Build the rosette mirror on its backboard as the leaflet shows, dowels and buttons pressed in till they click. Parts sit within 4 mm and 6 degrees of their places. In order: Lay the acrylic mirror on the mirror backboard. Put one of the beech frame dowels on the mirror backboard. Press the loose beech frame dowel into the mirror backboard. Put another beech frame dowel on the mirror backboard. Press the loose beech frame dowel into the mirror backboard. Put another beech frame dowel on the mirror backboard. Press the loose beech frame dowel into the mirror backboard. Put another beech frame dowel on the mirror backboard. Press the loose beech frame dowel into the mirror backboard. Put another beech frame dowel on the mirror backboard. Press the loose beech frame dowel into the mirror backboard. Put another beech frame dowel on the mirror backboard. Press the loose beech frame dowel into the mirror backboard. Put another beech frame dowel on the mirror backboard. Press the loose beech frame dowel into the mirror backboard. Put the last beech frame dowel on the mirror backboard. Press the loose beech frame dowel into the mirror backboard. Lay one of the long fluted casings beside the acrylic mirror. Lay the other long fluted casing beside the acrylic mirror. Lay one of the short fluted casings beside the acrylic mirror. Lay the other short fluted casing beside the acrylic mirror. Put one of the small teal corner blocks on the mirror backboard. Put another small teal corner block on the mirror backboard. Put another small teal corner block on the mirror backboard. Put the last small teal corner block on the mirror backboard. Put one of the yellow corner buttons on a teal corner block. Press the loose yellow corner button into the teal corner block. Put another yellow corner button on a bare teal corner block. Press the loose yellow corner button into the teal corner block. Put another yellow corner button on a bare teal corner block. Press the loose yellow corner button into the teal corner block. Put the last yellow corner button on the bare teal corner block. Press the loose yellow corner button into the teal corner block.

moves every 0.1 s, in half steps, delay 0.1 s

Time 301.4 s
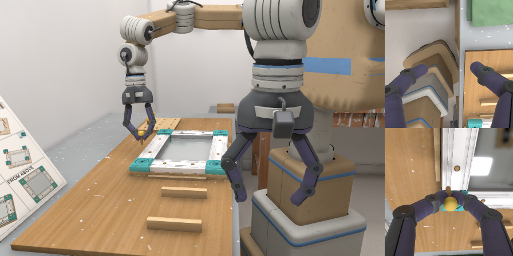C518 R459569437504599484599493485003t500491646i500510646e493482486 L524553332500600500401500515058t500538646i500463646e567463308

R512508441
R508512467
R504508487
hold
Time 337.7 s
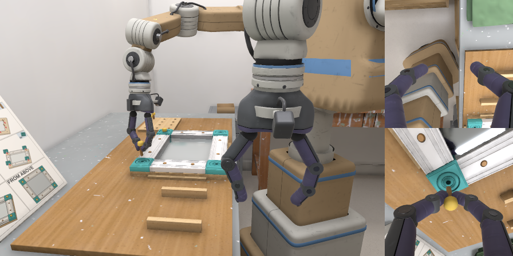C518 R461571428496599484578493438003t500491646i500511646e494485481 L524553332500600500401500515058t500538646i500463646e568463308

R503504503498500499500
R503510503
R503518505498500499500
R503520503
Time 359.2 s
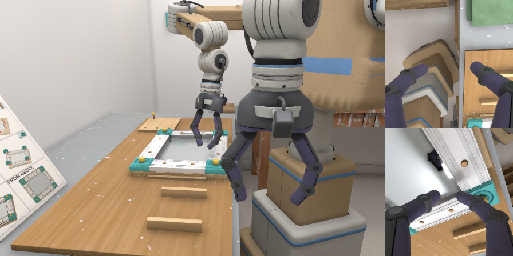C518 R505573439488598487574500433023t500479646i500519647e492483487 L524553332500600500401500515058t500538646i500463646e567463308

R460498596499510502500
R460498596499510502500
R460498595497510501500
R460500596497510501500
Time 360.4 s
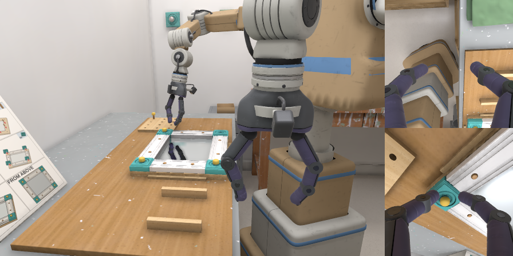C518 R478574502481597487556500417026t500479646i500521647e509483555 L524553332500600500401500515058t500538646i500463646e567463308

R458498594499510502500
R460498595501510503500
R461498593501510504500
R461498593499512504500
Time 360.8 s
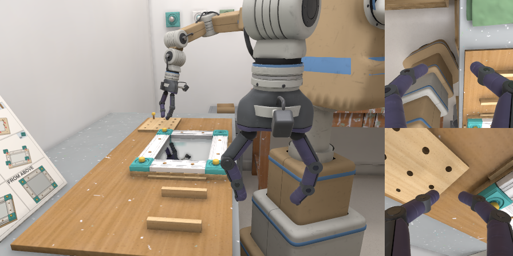C518 R467574526478597487549500413026t500479646i500521647e522485565 L523553332500600500401500515058t500538646i500463646e567463308

R461496593499512504500
R460496595501510504500
R461498593501510504500e497496497 Le497500501
R463498587501510503500
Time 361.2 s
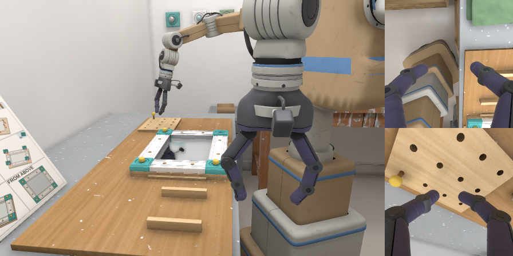C518 R459574546475596488542500409026t500479646i500521647e525485567 L523553332500600500401500515058t500538646i500463646e567463308

R465496579501510504500
R475498559501508503500
R484496537501504503500
R494496519
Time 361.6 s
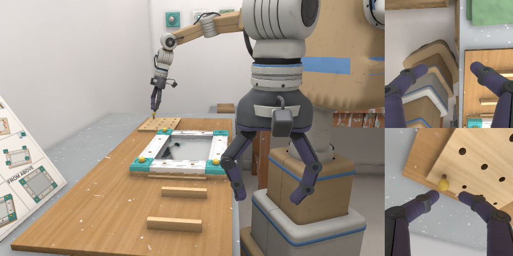C518 R453574559474596489538500407026t500479646i500521647e522485566 L523553332500600500401500515058t500538646i500463646e567463308

hold
hold
hold
hold
hold
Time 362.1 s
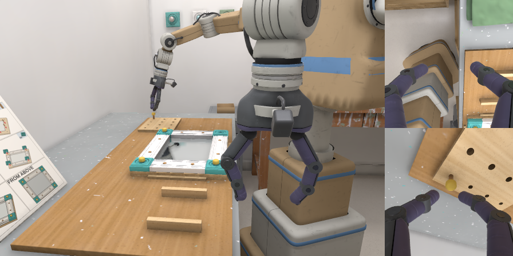C518 R452574561473596490537501407026t500479646i500521647e522485566 L523553332500600500401500515058t500538646i500463646e567463308

R504496495
hold
R503494497
hold
hold
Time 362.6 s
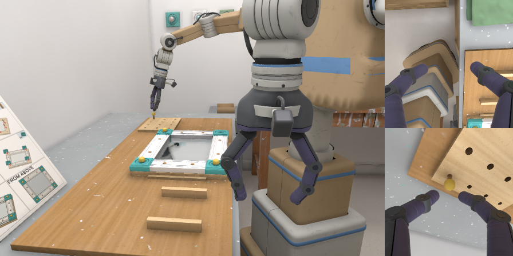C518 R452574561473596490537501407026t500479646i500521647e522485566 L523553332500600500401500515058t500538646i500463646e567463308

R503506499500502500500
R503518497
R503528497
R503536499
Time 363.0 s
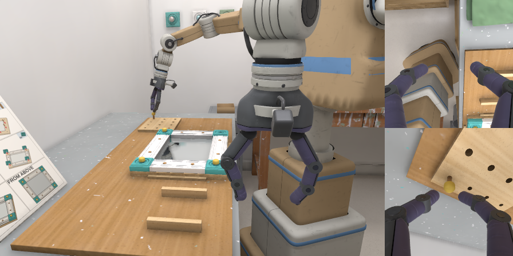C518 R452577560473596490537500407026t500479646i500521647e521486565 L523553332500600500401500515058t500538646i500463646e567463308

R503532499497500501500
R503520499
R503508499
hold
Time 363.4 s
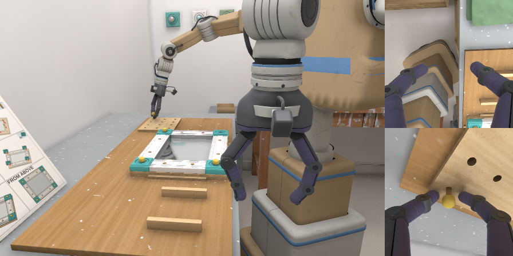C518 R452583560473596489537499407026t500479646i500521647e520488564 L523553332500600500401500515058t500538646i500463646e567463308

hold
Rt500506500i500495500
hold
Ri500495500
Rt500506500i500495500
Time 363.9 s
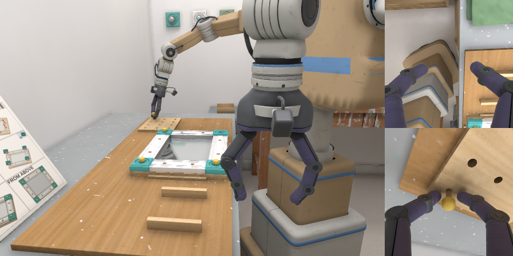C518 R452584560473596489537500407018t500483646i500518647e520489564 L523553332500600500401500515058t500538646i500463646e567463308

Rt500505500i500495500
Rt500505500i500495500
Rt500506500i500495500
Rt500505500i500495500
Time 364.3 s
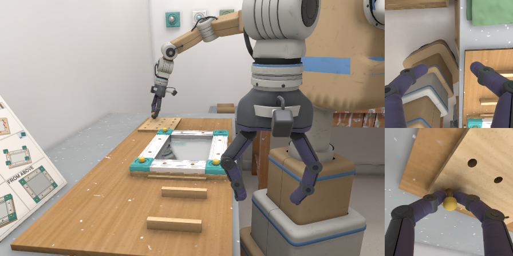C518 R452584560473596489537500407007t500489646i500513647e520489564 L523553332500600500401500515058t500538646i500463646e567463308

Rt500503498i500495498
Rt500506496i500488494
Rt500510494i500483491
hold
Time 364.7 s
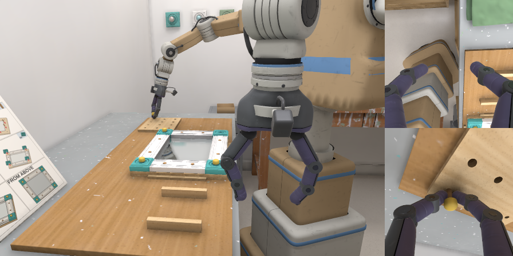C518 R452584560473596489537499407004t500491646i500511646e520489564 L523553332500600500401500515058t500538646i500463646e567463308

Ri500485493
hold
hold
R503488499
R503476499
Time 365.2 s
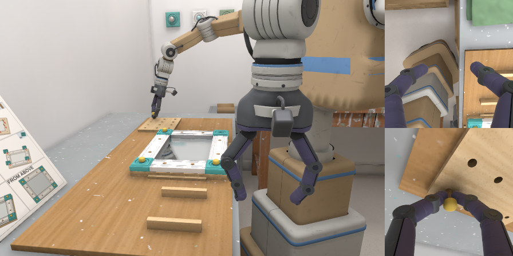C518 R452583560473596489537499407003t500491645i500510646e520488564 L523553332500600500401500515058t500538646i500463646e567463308

R503462499
R506454495
R515446486500490500500
R527444473500478500500
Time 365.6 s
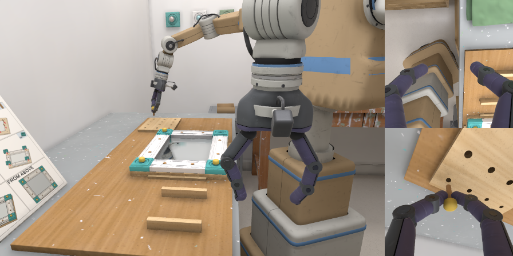C518 R453576560473595489538500407003t500491645i500510646e522486566 L523553332500600500401500515058t500538646i500463646e567463308

R538460466501470498500
R542476459499464497500
R545488457498462499500
R545492455498462499500
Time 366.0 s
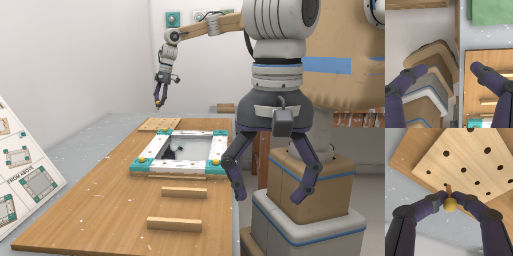C518 R460568552476596482558500419003t500491645i500510646e528484569 L523553332500600500401500515058t500538646i500463646e567463308

R545494455499464497500
R545496455499464497500
R545498457499464497500
R545498457498462499500
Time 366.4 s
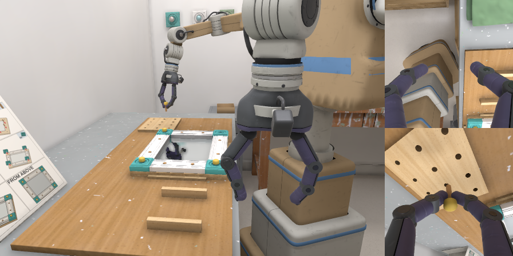C518 R470568542483596476578499438003t500491645i500510646e532484571 L523553332500600500401500515058t500538646i500463646e567463308

R545496455498462499500
R547496456499464497500
R545496455499464497500
R543496455499464497500
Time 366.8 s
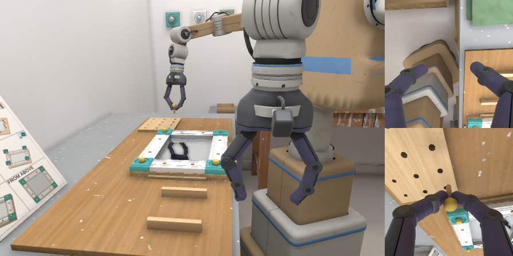C518 R480568532491596472592498462003t500491645i500510646e534485572 L523553332500600500401500515058t500538646i500463646e567463308

R543498457499464497500
R543498457499464497500
R545496455499464497500
R545496455499462497500
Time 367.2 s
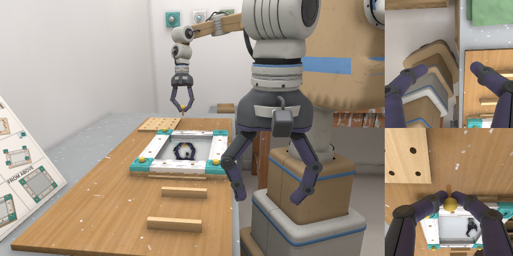C518 R489568523500596471599497489003t500491645i500510646e532484571 L523553332500600500401500515058t500538646i500463646e567463308

R545498455498462499500e476490489 Le497500503
R545498455500464500500
R543496457501464498500
R543496455499464497500
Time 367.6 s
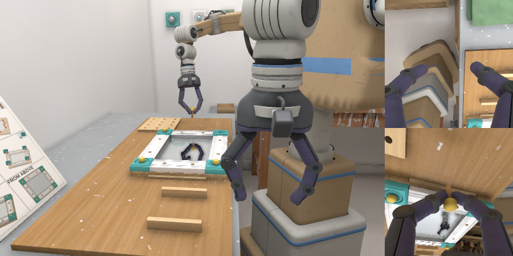C518 R499568513509596472598496517003t500491645i500510646e528483569 L524553332500600500401500515058t500538646i500463646e567463308

R543496455499464497500
R545498457501464498500
R545498457501464498500
R545498455498464499500
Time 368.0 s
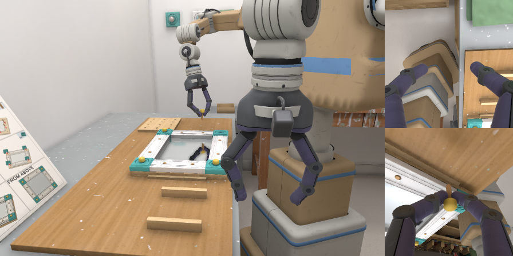C518 R508568503517596476590495544003t500491645i500510646e521482565 L523553332500600500401500515058t500538646i500463646e567463308

R543498455498464499500
R543498455501464498500
R543502457501464498500e447490440
R539506462501468498500e453496442
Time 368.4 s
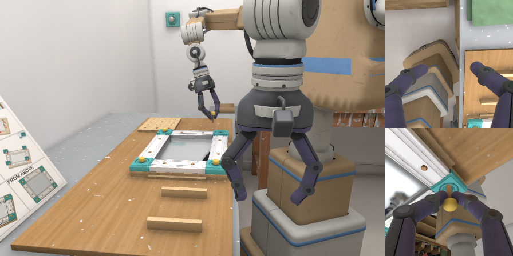C518 R518569492525595483572494569003t500491645i500510646e508480553 L523553332500600500401500515058t500538646i500463646e567463308

R530508470500476500500
R522510482498484499500
R511506491
hold
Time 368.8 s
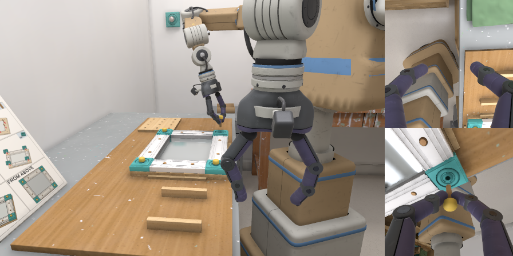C518 R523571487527595486562493578003t500491645i500510646e502481545 L524553332500600500401500515058t500538646i500463646e567463308

R502498501
hold
hold
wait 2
R499498504
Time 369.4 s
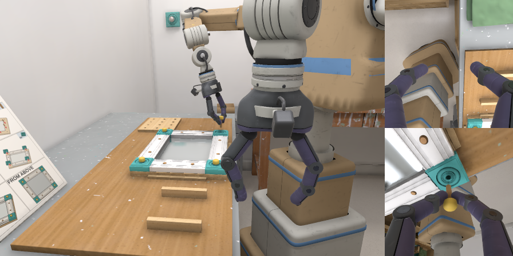C518 R523571487527595486562494578003t500491645i500510646e502481546 L524553332500600500401500515058t500538646i500463646e567463308

hold
hold
hold
R501504503
R501508503501500498500
